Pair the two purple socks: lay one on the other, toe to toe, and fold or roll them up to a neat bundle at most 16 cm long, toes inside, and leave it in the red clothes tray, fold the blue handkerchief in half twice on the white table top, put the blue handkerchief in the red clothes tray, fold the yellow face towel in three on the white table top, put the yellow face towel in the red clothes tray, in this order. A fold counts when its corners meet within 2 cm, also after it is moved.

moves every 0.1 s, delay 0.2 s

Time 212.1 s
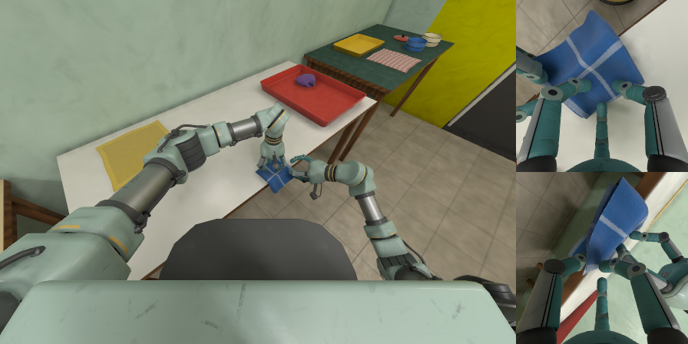C555 R534645356429553547456415529030t500473649i503502641m467519648e592631261 L513644361500600500417500444037t500526647i523487646m477487647e452581325 E500554

Rt500493501i506503503m494503501
Rt500493500i506503503m494504500
Rt500494500i506503503m495503500
Rt500494500i506503503m496502500
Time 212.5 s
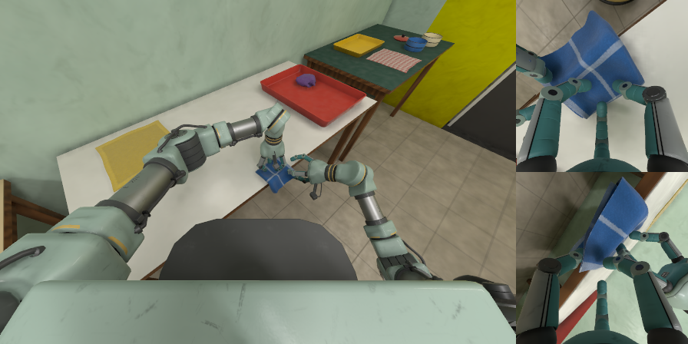C555 R534645356429553547456415529046t500465651i510506644m460523650e592631261 L513644361500600500417500444037t500526647i523487646m477487647e452581325 E500554

Rt500493500i506504502m496502499
Rt500494500i505503502m496502499
Rt500494499i505503501m496502499
Rt500494499i505503501m496503499
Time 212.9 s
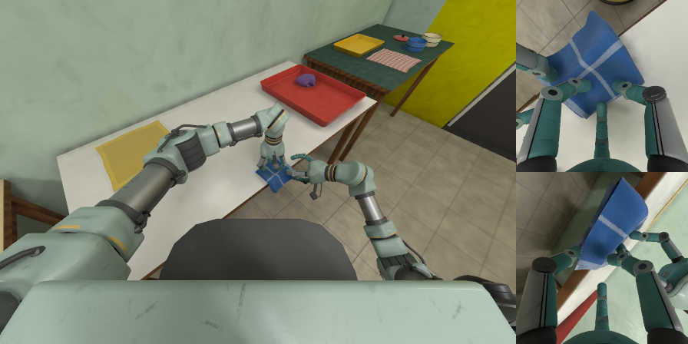C555 R534645356429553547456415529060t500457651i517509648m455526649e592631261 L513644361500600500417500444037t500526647i523487646m477487647e452581325 E500554

Rt500494499i505503501m496503499
Rt500493499i505503501m496503499
Rt500493499i505503501m495502499
Rt500493499i505503501m495502499
